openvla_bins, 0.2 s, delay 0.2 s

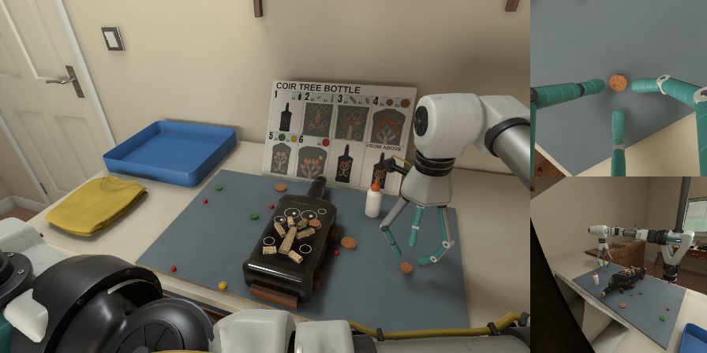R 298 153 655, 7 83 55, 100 -9 0, 35, tips 0 -24 199, 21 12 199, -21 12 199. Camera 576, -7 -83 -55

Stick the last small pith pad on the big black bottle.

129 141 137 130 139 137 51 128 128 128 128 128 128 128 128 128
